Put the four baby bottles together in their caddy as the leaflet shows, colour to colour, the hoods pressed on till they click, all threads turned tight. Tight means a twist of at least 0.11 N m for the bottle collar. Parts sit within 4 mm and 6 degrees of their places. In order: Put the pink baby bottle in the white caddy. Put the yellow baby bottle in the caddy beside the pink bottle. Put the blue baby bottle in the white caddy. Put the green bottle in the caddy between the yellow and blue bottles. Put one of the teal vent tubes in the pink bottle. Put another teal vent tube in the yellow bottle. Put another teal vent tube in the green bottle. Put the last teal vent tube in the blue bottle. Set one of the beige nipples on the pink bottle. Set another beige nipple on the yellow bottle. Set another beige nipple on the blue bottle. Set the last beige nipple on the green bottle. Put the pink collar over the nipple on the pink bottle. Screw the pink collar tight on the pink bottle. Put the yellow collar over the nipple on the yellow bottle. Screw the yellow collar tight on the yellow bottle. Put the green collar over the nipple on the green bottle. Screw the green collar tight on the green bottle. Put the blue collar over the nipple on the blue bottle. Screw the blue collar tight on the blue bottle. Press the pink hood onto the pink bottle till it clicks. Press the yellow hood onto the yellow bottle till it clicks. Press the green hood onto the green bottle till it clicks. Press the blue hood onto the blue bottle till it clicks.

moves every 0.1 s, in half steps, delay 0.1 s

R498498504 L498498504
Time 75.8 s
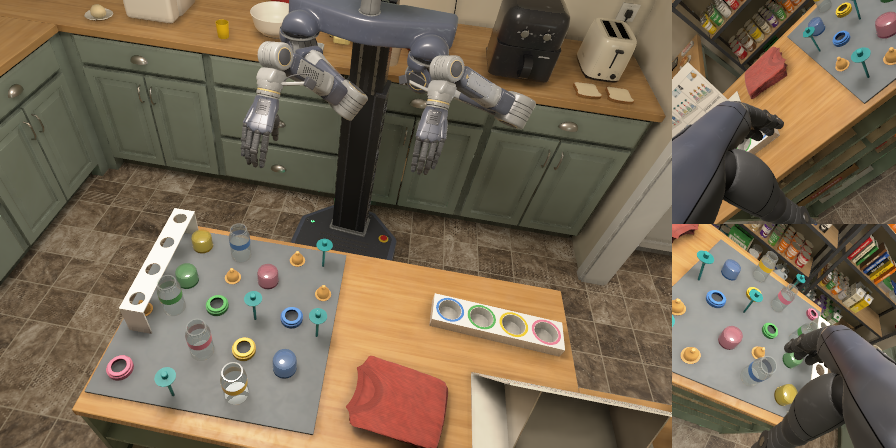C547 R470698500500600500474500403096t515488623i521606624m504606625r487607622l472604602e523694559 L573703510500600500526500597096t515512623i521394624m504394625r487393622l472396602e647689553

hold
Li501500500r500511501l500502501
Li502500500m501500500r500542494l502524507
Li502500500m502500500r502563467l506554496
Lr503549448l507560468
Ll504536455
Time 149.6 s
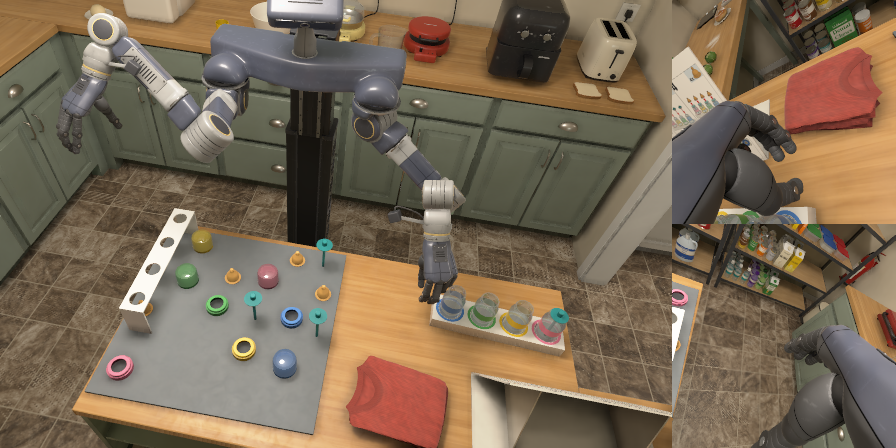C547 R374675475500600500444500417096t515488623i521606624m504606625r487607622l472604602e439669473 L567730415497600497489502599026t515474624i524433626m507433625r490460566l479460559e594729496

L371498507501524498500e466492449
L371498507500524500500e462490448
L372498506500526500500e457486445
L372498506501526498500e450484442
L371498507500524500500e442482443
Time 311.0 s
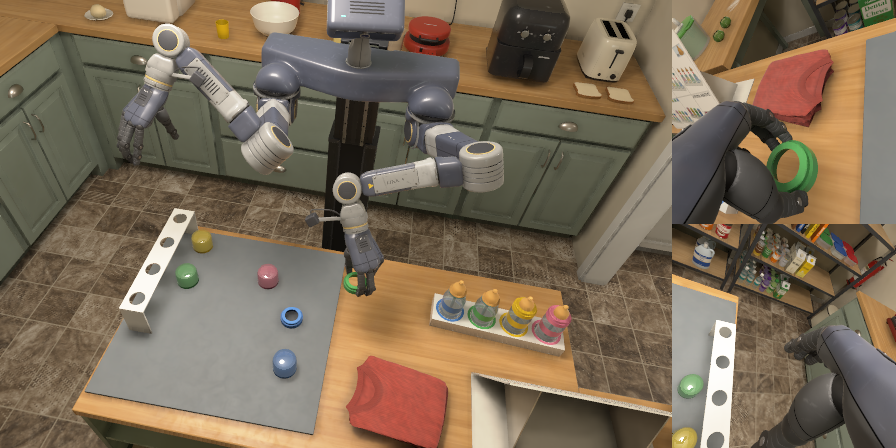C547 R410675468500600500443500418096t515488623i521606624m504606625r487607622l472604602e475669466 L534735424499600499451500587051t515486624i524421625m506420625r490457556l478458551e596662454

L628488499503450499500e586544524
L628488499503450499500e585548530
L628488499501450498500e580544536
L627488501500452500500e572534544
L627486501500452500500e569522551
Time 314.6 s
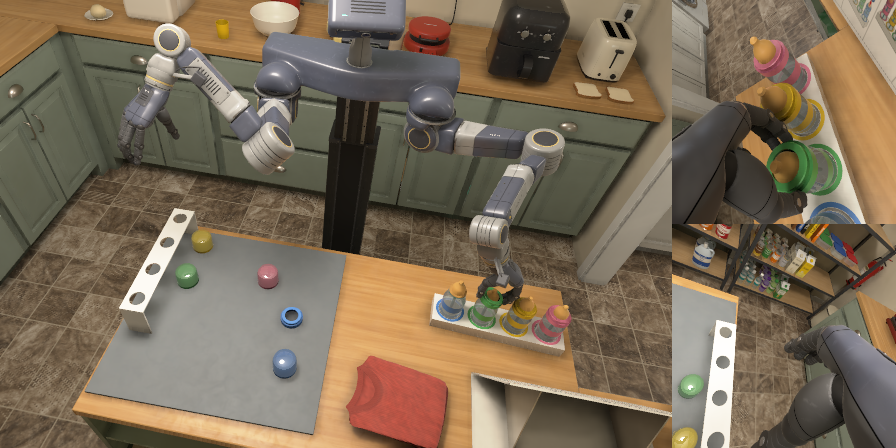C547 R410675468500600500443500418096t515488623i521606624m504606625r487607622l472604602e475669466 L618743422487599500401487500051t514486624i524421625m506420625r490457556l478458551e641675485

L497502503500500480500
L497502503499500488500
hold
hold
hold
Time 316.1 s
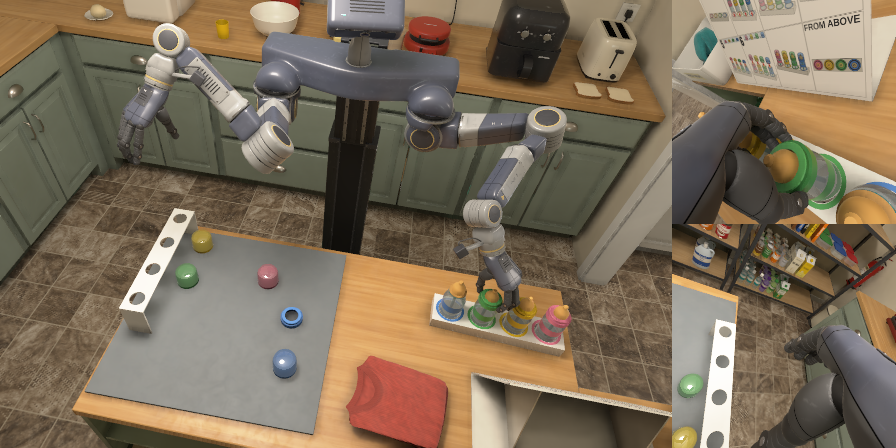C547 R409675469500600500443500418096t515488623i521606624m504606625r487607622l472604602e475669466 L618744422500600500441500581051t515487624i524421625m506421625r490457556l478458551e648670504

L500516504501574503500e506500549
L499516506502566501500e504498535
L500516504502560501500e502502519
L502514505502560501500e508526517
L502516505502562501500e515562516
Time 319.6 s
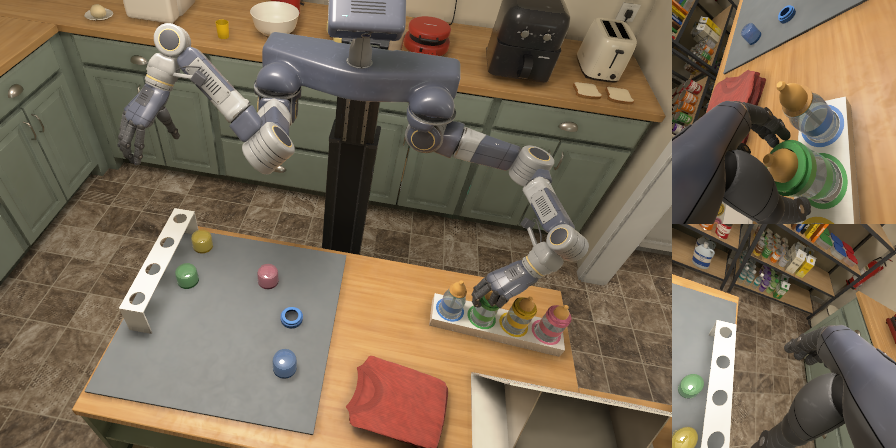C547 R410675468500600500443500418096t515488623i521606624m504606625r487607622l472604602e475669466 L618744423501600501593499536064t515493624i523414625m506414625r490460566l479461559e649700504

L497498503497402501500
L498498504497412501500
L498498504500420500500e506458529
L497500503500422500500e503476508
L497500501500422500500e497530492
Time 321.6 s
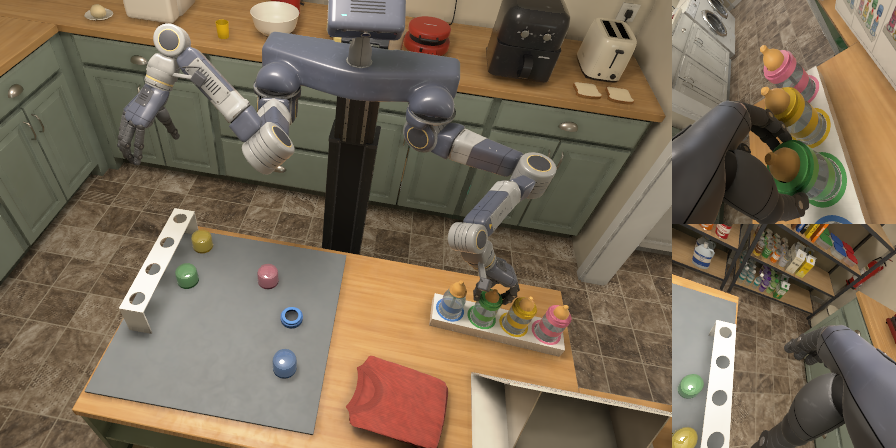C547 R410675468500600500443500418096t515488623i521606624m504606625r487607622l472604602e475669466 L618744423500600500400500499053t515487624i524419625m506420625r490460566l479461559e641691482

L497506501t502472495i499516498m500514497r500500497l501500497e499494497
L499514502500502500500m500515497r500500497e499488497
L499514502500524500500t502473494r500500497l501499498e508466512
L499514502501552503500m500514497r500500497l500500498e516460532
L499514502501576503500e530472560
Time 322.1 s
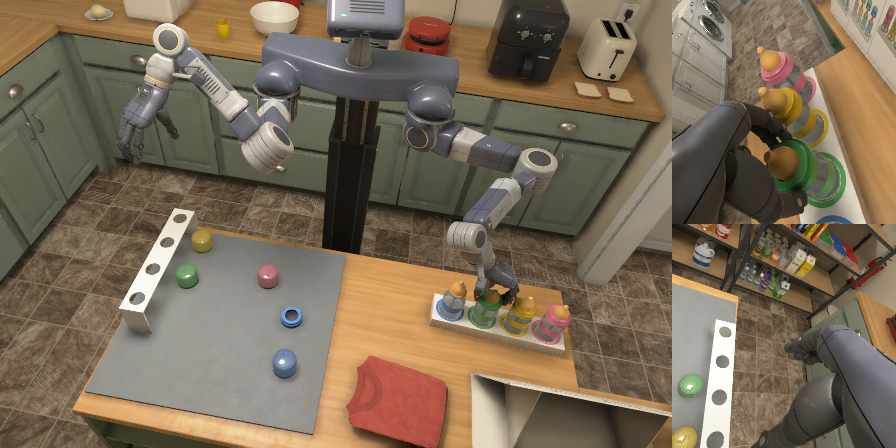C547 R409675469500600500443500418096t515488623i521606624m504606625r487607622l472604602e475669466 L618745422501600499400501506051t514486624i524420625m506420625r490460561l479460555e641686483

L499514502502594501500i498515498r500499497l500500498e536488580
L499514502502602501500e536492595
L498514504501604503500e530496604
L497514503501602503500t504472494r499499499l500499499e521500598
L497516503502598501500e511484577
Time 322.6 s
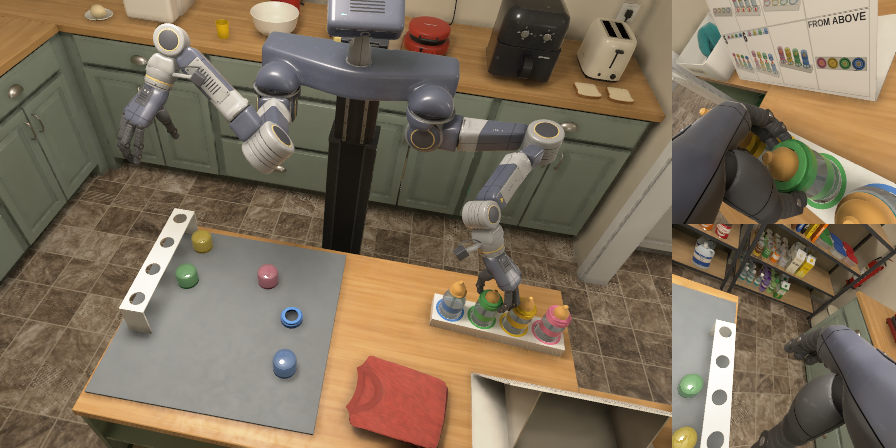C547 R410675469500600500443500418096t515488623i521606624m504606625r487607622l472604602e475669466 L618745422500600500439500579051t514486624i524420625m506421625r491459557l479460552e650680505

L498516505502586501500e498452548
L498514505501572503500m500513497r500499499l500499499e493448525
L498514504501562503500e499488517
L500514504500560500500e509540515
L500514504499564502500e512572508
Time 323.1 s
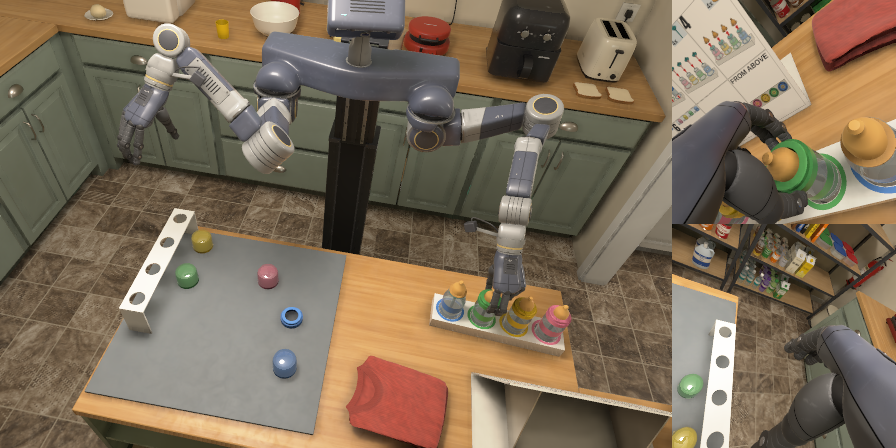C547 R410675468500600500443500418096t515488623i521606624m504606625r487607622l472604602e475669466 L618745422500600500510500599051t515486624i524420625m506421624r490458556l478458551e650671517

L500514504501568503500
L498514504502572501500t502472494r500499500
L497514503502584501500e499570460
L496514505502598501500e491552432
L496514505502604501500e484534418
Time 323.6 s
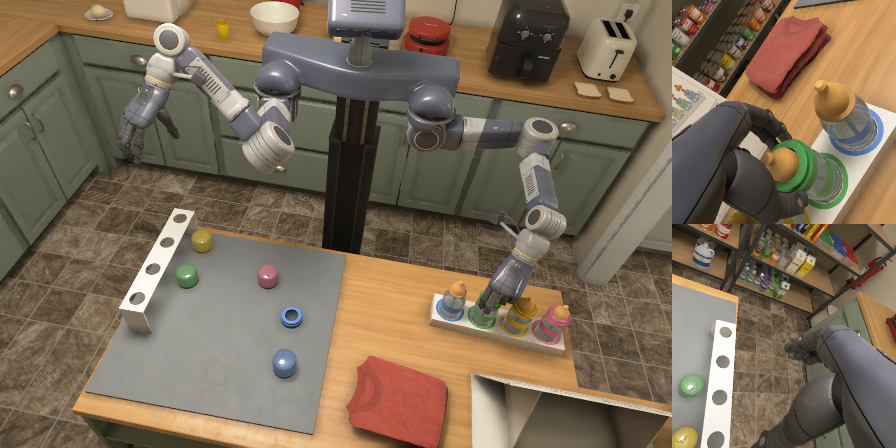C547 R410675469500600500443500418096t515488623i521606624m504606625r487607622l472604602e475669466 L618745422500600500569500572051t515486624i524420625m506421624r490457556l478458551e652689514

L497514503500604500500e477518406
L498514504502604501500e467508395
L498512504503602499500e460498400
L497512503501588498500e460496414
L497510503502568501500t501480497i499510499m500509499e464496433
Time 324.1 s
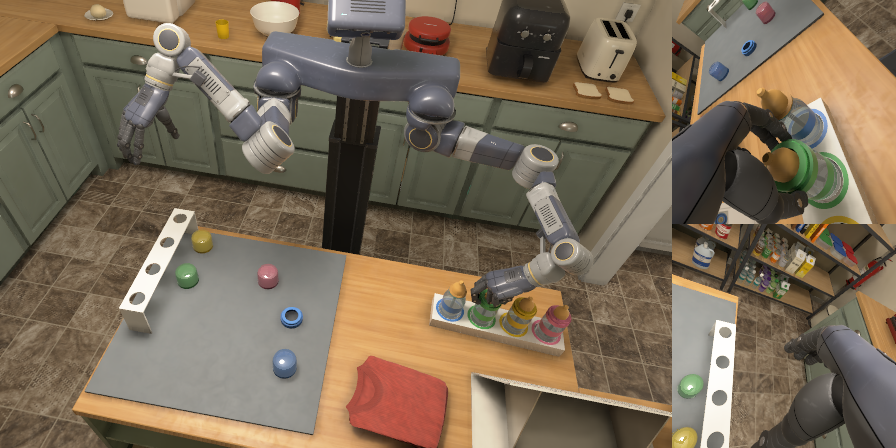C547 R410675468500600500443500418096t515488623i521606624m504606625r487607622l472604602e475669466 L618745422500600499599500484051t515486624i524421625m506421624r490457556l478458551e645692490

L498502504502536501500t500494500i500503500m500502500
L498496504t500501500i500499500m500499500
L500496504t500502500i500498500m500498500
L500496504t500502500i500496500m500497500
Lt500504500i500496500m500496500e497512497
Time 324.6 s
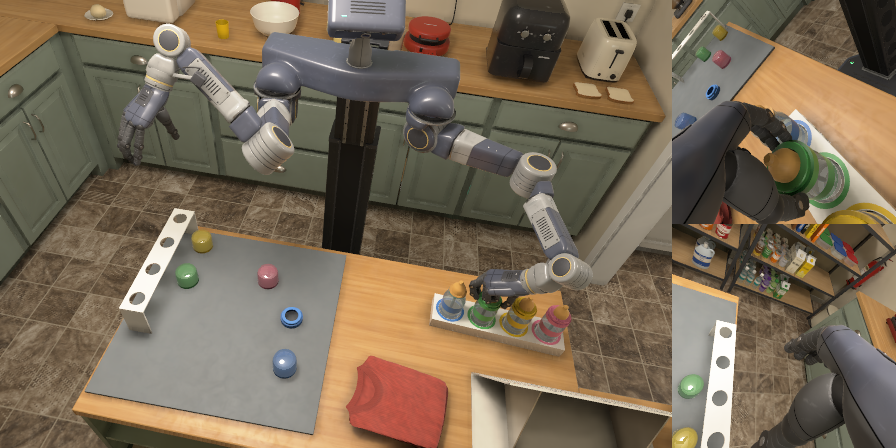C547 R410675468500600500443500418096t515488623i521606624m504606625r487607622l472604602e475669466 L618745422500600500589500455055t515489624i524419625m506420625r490457556l478458551e641691482

Lt500504500i500495500m500494500r500500503l500501501e496524498
L497500503500498500500t500502500i500499500m500497500r500502506l501502505e496528498
L497500503500476500500i500499500m501499500r500504505l500502504
L499498502501448498500r500502505l501501506
L501498503498424499500r500501504
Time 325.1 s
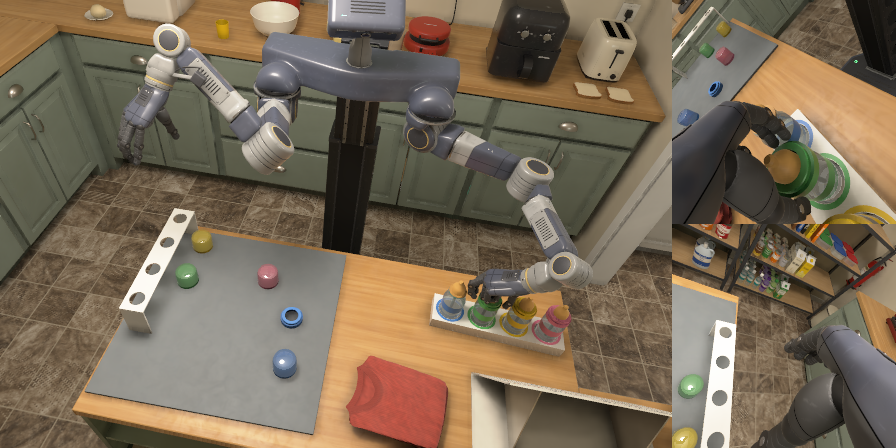C547 R410675468500600500443500418096t515488623i521606624m504606625r487607622l472604602e475669466 L617745422500600500592501462064t515493624i524414625m506414625r490459561l478460554e641696484

L500498504498408499500r500499503l500500504
L498498504500402500500r500500502l500500502
L497498503499400502500e522518591
L497498503497398501500
L497498501498398499500e514490581
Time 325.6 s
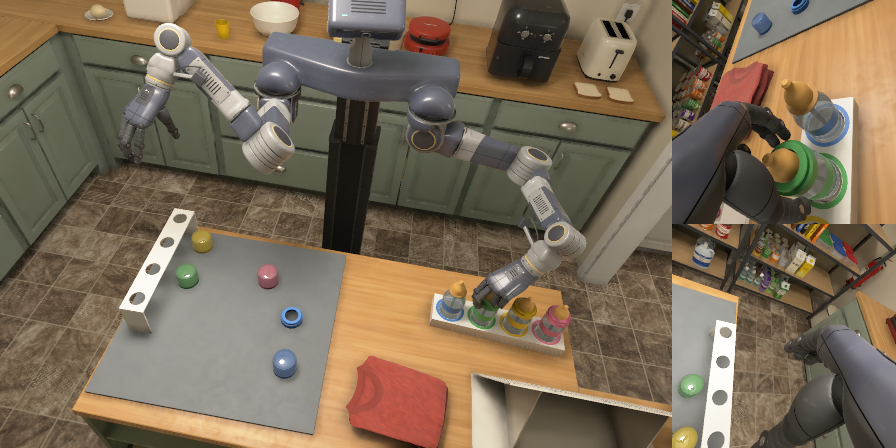C547 R410675468500600500443500418096t515488623i521606624m504606625r487607622l472604602e475669466 L618745422500600501590500544064t515493624i524414625m507414625r490460566l479461559e649702506

L497498503500406500500
L498498504500416500500e508462536
L497500503498422499500e504470520
L497500503498422499500e498514504
L499498502499418502500e492550483
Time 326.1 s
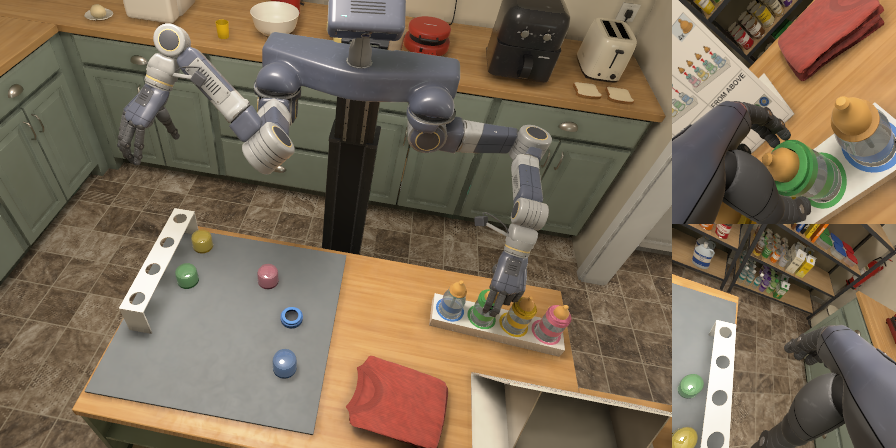C547 R410675468500600500443500418096t515488623i521606624m504606625r487607622l472604602e475669466 L618745423500600501525499597064t515493624i524414625m507414625r490460566l479461560e652696521

L500498500499414502500
L500498500500410500500
L499498502501404498500
L499500502501400498500
L499500502501398498500e468506391
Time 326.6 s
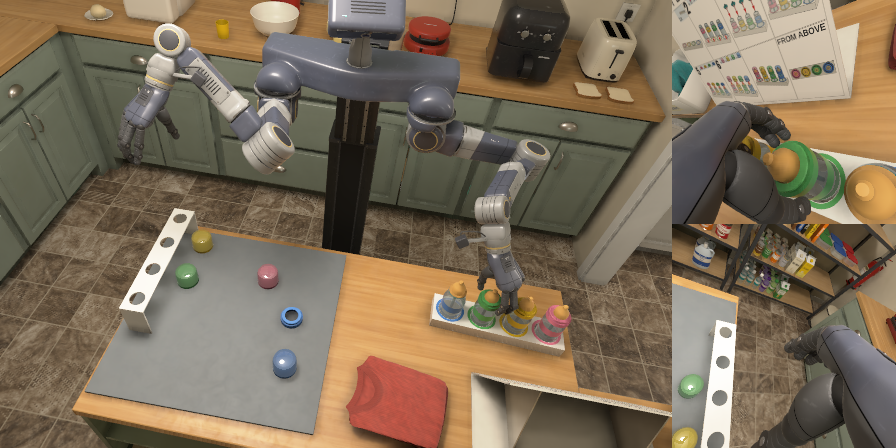C547 R410675468500600500443500418096t515488623i521606624m504606625r487607622l472604602e475669466 L618745422499600500446500584064t515493624i524414625m507414625r490460566l479461560e650703509

L498500504503398499500e466480392
L498500504503406499500t500494500i500506500m500505500e467450404
L498498504503420499500e469440422
L498496504503444499500t500494500i500505500m500505500e476454447
L498496504503474499500t500500501i500505500m500501500
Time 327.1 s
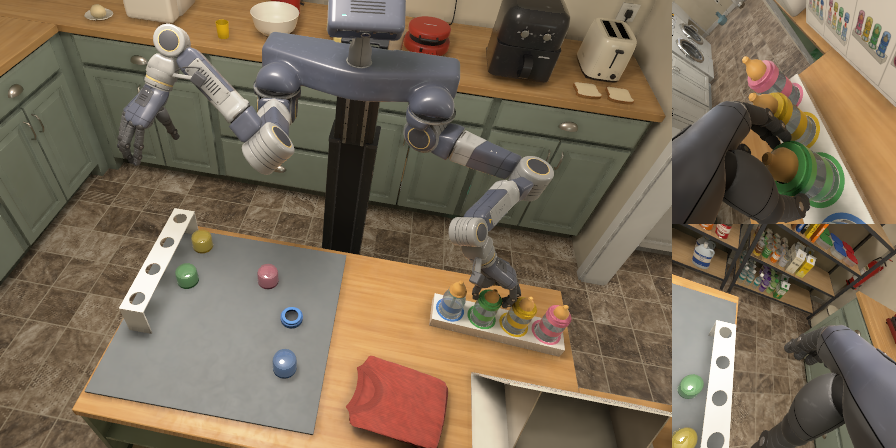C547 R410675468500600500443500418096t515488623i521606624m504606625r487607622l472604602e475669466 L618745422500600499400500506055t515489624i524419625m507418625r490460566l479461560e641694483

Lt500495500i500502500m500502500
L500498504500500500500t501484498i499506499m500506499r500499498l500500498
Lt502473495i499510499m499511498r500500497
Lt502472494i499513498m499513497r500500497l501500497
Lt502472494i499516498m500515497r500500497
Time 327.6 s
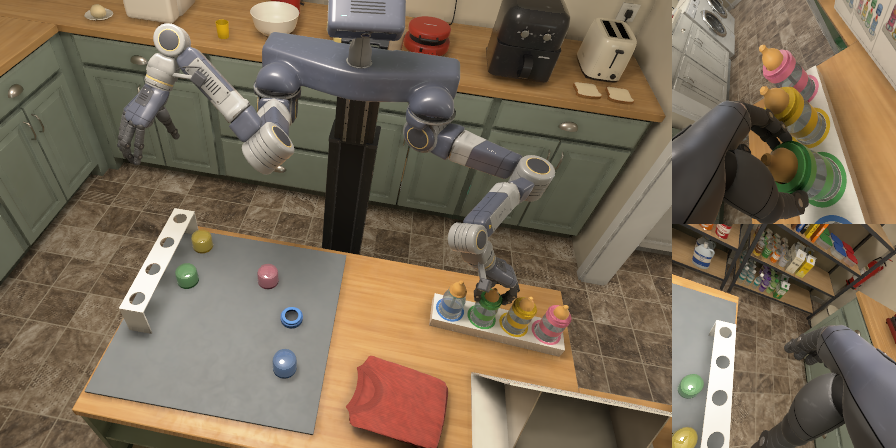C547 R410675468500600500443500418096t515488623i521606624m504606625r487607622l472604602e475669466 L618745423500600500400500499052t515486624i524420625m506419625r490459564l479461558e640693482

L497506501r500500497l501499498
L499514502t501473494r500500497l500500498e499494497
L498516504500518500500i498515498r500500497l500500498e506470507
L498516504502546501500e516448527
L498516504501572503500r500499497l500499498e527454552
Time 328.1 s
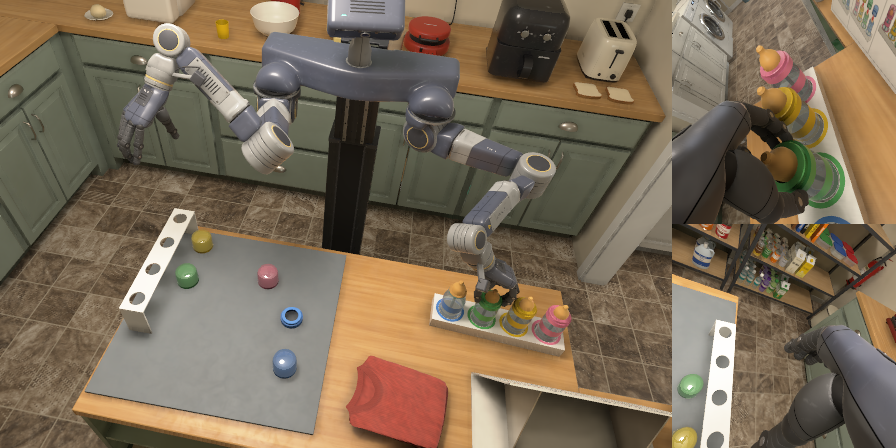C547 R410675469500600500443500418096t515488623i521606624m504606625r487607622l472604602e475669466 L618745422501600499400501504051t516485624i524421625m507419625r490460560l479460554e641690483

L498516504501590503500e535470577
L500516504502600501500e537486594
L499516506504604502500t502472494r499499499l500499498e532498603
L498516504502604501500e523500598
L498516505502602501500e514486585
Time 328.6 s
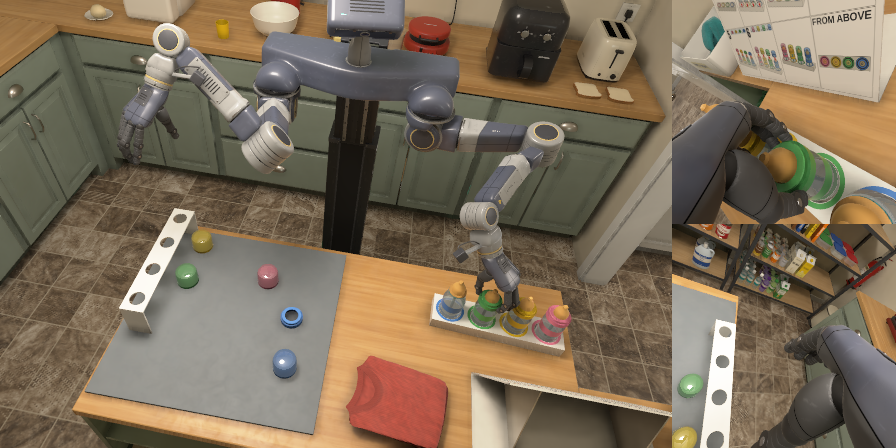C547 R409675469500600500443500418096t515488623i521606624m504606625r487607622l472604602e475669466 L618745422500600500436500577051t515486624i524421625m507420625r490459557l478459552e649681504

L499516506501590503500r500498499e500452557
L500516504501572503500e492440527
L500516504502562501500e493464510
L503516503500558500500e505516513
L503516503499560502500e513560515
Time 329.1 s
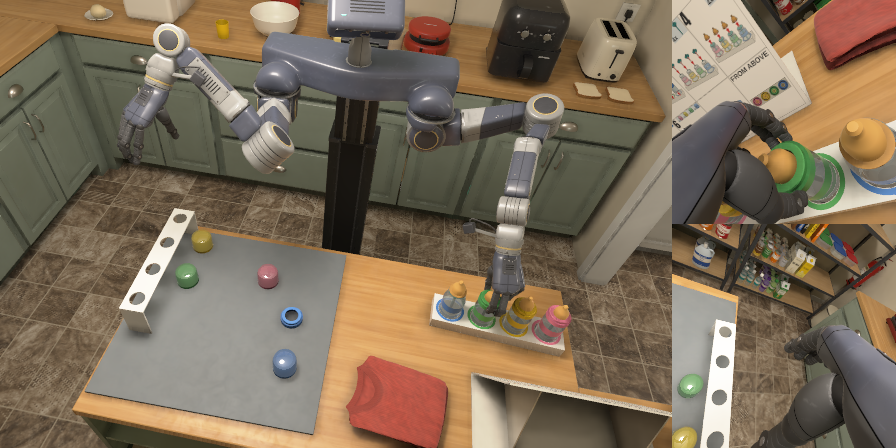C547 R409675469500600500443500418096t515488623i521606624m504606625r487607622l472604602e475669466 L617746422501600500508500600051t515486624i524421625m506420625r490457556l478458551e649670516

L500514504501562503500e514584508
L501514503502566501500e509584491
L501516503502578501500e503574469
L501516503502592501500e495566447
L499516502502602501500e487552426
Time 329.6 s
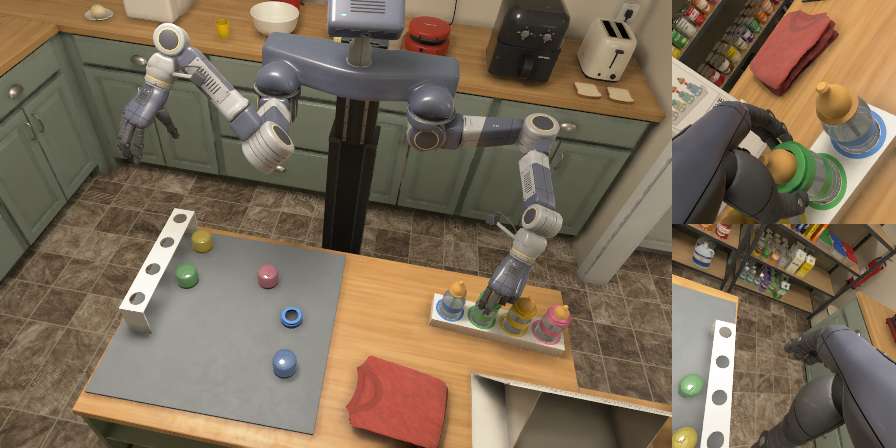C547 R410675469500600500443500418096t515488623i521606624m504606625r487607622l472604602e475669466 L618746422500600500564500576051t516486624i524421625m506420625r490457556l478458551e652687515

L499516502502604501500e480526409
L499514502500604500500e471514399
L499514502500604500500e463502398
L499514502502594501500e459496407
L499514502502578501500t501474495i499512498m500512498e460498423
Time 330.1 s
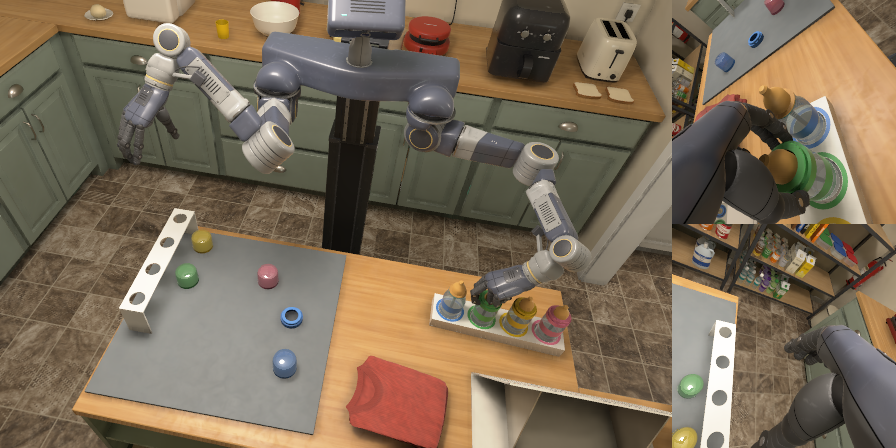C547 R410675468500600500443500418096t515488623i521606624m504606625r487607622l472604602e475669466 L618746422500600499600500491051t516486624i524421625m506421625r490457556l478458551e646692492

L497508501500550500500t500488499i499506500m500505500
L497498501t500501500i500499500m500499500
L499496502t499502500i500498500m500498500
L499498502500498500500t499500500i500500499m500500499
L498498504500478500500t499500500i500499500m500499500
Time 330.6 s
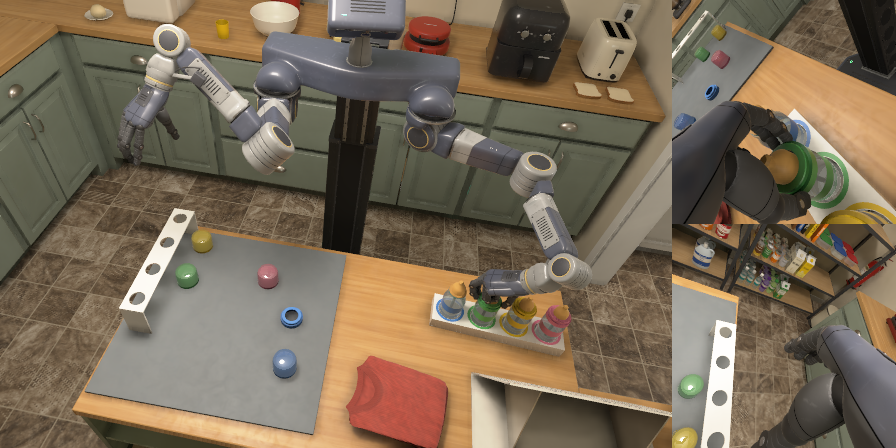C547 R410675468500600500443500418096t515488623i521606624m504606625r487607622l472604602e475669466 L618745422500600500589500454055t517489624i524420625m507419625r490457556l478458551e641691482

L498498504500452500500t500503500i500496500m500496500
L498498504500428500500t499505500i499494500m500493500r500502504l500501504e532506565
L498498504500410500500t499504500i499496500m500496500r500501503l500501503
L500498504500402500500t499501500m500499500r500502506l501502505e533504592
L499498502500400500500r500501504l500500503e526494593
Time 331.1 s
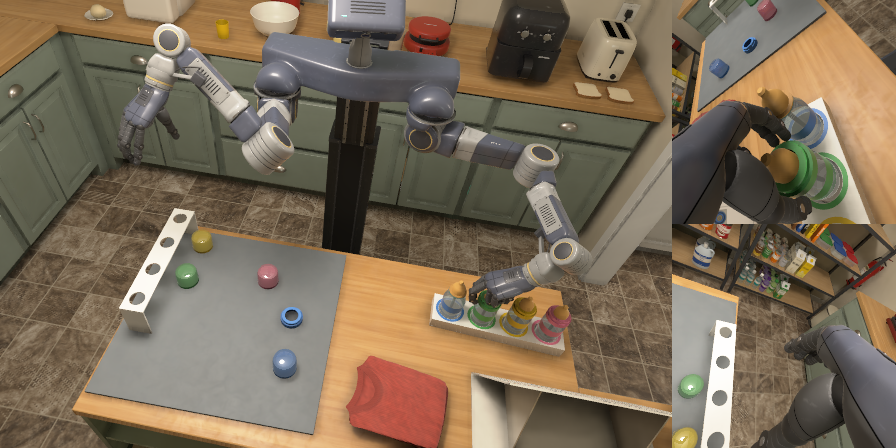C547 R410675468500600500443500418096t515488623i521606624m504606625r487607622l472604602e475669466 L618746422500600500600500504065t516493624i524414625m507413625r490458559l478459553e647692496

L499498502498398499500r500500504l500500503e519476588
L497498503498398499500r500500502l500500503
L497498503497412501500r500500502l500500502e504438554
L497498503497428501500r500500502l501500501e496420524
L498500504500436500500r500500502l501500501
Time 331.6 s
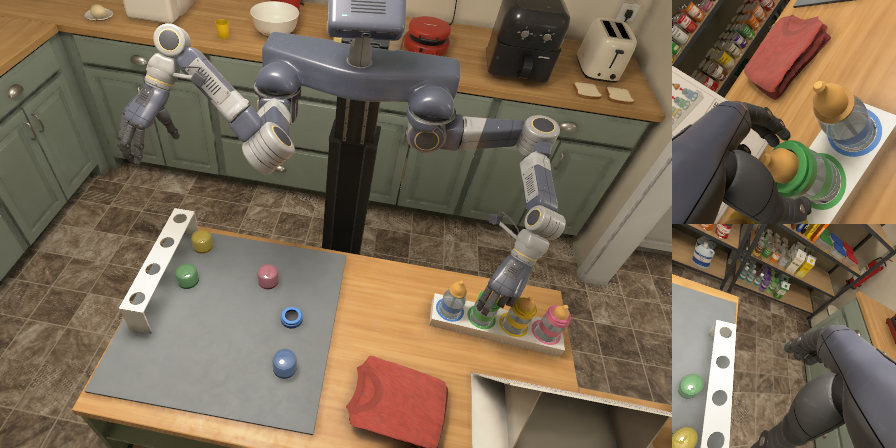C547 R410675468500600500443500418096t515488623i521606624m504606625r487607622l472604602e475669466 L618745422500600500557500582064t515493624i524414625m507414625r490459564l478460558e652683517

L499498502500440500500r500501501e488434497
L499498502500442500500r500501501l500501501e491464491
L498500504500442500500e498494490
L497500503500442500500e504520486
L497498501498432499500e504532471
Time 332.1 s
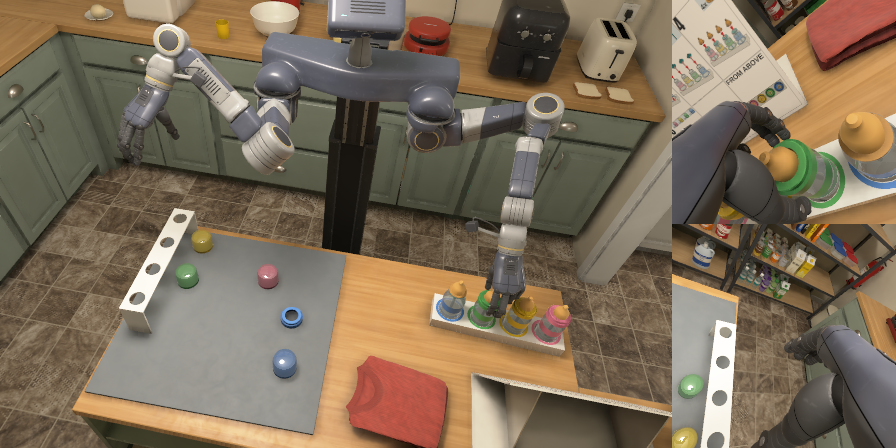C547 R410675468500600500443500418096t515488623i521606624m504606625r487607622l472604602e475669466 L618746423500600501503499600064t515493624i524414625m507414625r490460566l479461560e650670517

L500498500498420499500
L500496500498412499500
L500496500500404500500e481504408
L500498500501400498500
L499498502501398498500e461510392
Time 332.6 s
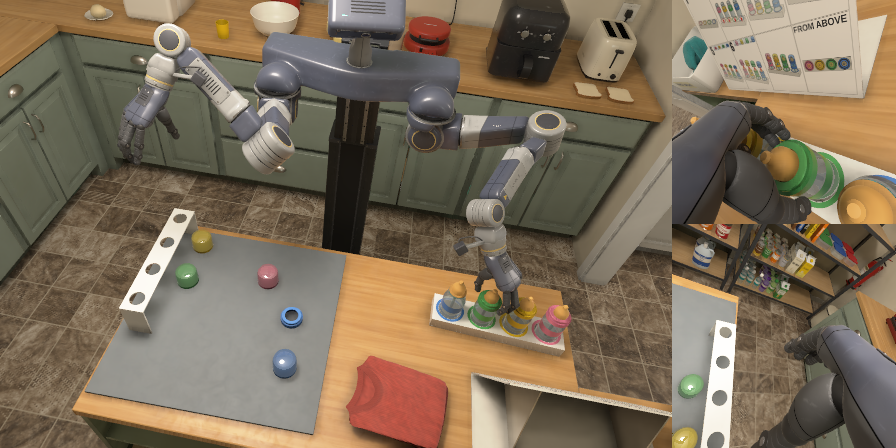C547 R410675468500600500443500418096t515488623i521606624m504606625r487607622l472604602e475669466 L618745422499600500433500574064t515493624i524414625m507414625r490460566l478461560e648675503

L498500504503406499500t500494500i500505500m500505500
L498500504503422499500
L498500505503446499500t500494500i500505500m500505500e475510453
L500498504502474501500t500495500i500505500m500504500
L500498504500494500500t500499500i500501500m500500501
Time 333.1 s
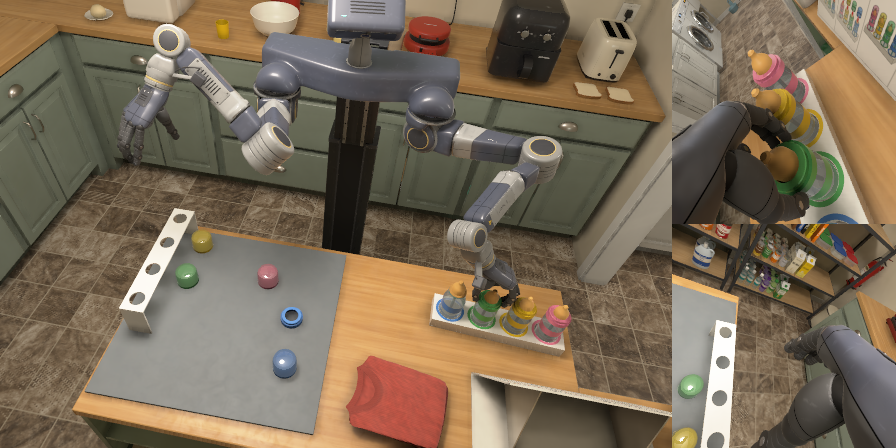C547 R410675468500600500443500418096t515488623i521606624m504606625r487607622l472604602e475669466 L618746422500600500400500506055t515488624i524418625m507418625r490460566l478461560e640679482

L498498504t500489499i500504500m500504500r500500499l500500499
Lt501478497i499509499m500509498r500500497l501500497
Lt502472495i499514499m499513497
Lt502474495i499514498r500500497l501499497
Lt502471493i499517497m500516496r500500497
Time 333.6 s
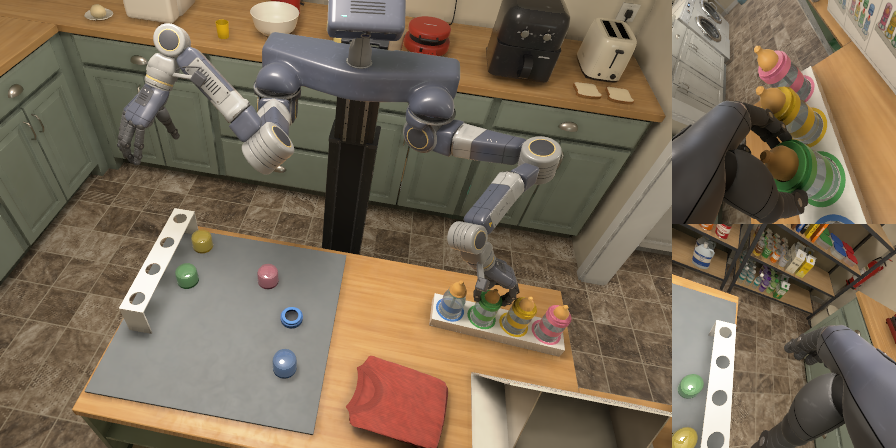C547 R410675468500600500443500418096t515488623i521606624m504606625r487607622l472604602e475669466 L618745422500600500400500503051t515485624i524419625m506419625r490460564l479461557e640679482

L499506502t503461488i498522495m500520494r500500497l500500498
L499514502t504459487i498522496m500521494r500500497l500500498
L498516504500520500500r500500497l500500498
L499514502502548501500l500499498
L501514503502572501500r500499498l500499498e528488554
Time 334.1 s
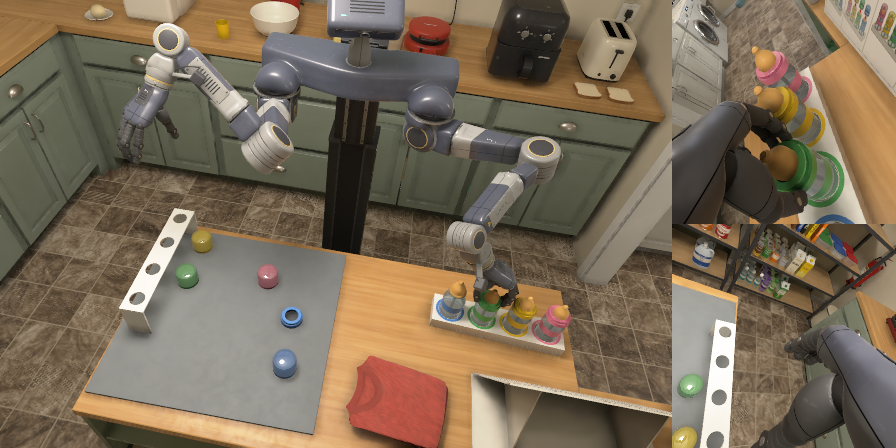C547 R409675469500600500443500418096t515488623i521606624m504606625r487607622l472604602e475669466 L617746422500600499401501514050t515485624i524420625m506420625r490460559l479460554e642678485

L501516503502590501500e535482577
L501516503502600501500e534490590
L500516504502602501500r499499499l500499499e530498597
L498516504501598503500e522500591
L498516504501596503500e510482575
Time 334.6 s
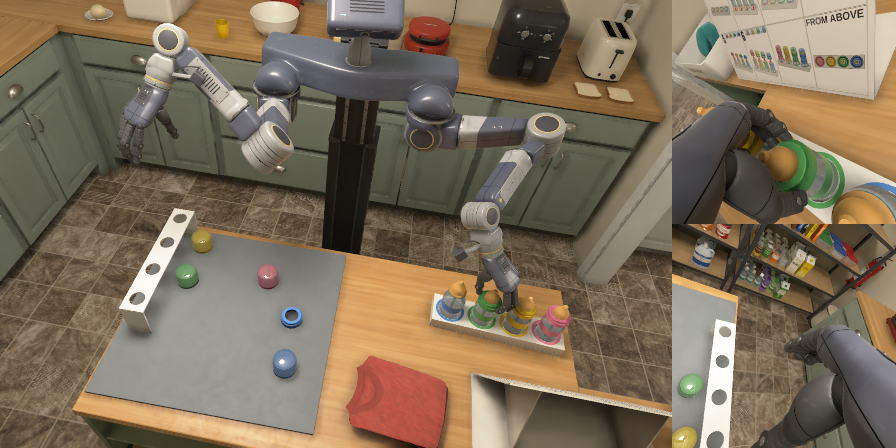C547 R409675469500600500443500418096t515488623i521606624m504606625r487607622l472604602e475669466 L618746422500600500439500579050t515485624i524420625m506420625r490459557l478459552e648674504

L500516504502586501500t505459487r500499499e500468548
L500516504500572500500e498484528
L501516503499562502500e505518522
L501516503501560503500
L500516504502562501500
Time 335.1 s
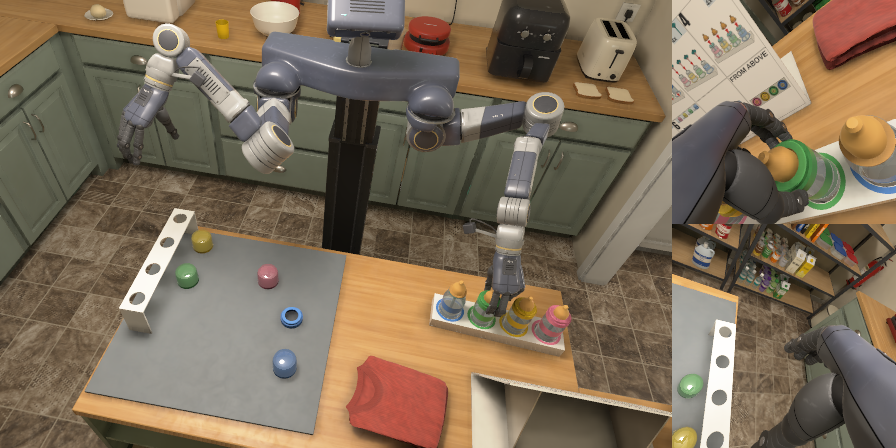C547 R409675469500600500443500418096t515488623i521606624m504606625r487607622l472604602e475669466 L618746422500600500514500599050t517485624i524420625m506421625r490458556l478458551e650673518

L498516504502566501500
L498516504502568501500
L497514503500568500500e501564474
L497516503500566500500e497544463
L498522505502556501500
